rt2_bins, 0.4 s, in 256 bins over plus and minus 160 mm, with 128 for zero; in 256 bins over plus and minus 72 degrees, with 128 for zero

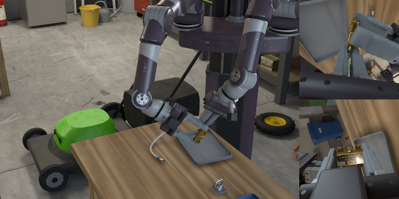R 521 -73 105, -3 85 -53, 16 -51 -84, 54. L 471 -66 123, -10 -55 -83, 26 -82 51, 10. Camera 1724 68 818, -87 -22 -43, -24 97 -2

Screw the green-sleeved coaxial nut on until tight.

0 128 128 128 128 128 128 135 129 127 128 147 134 129 254
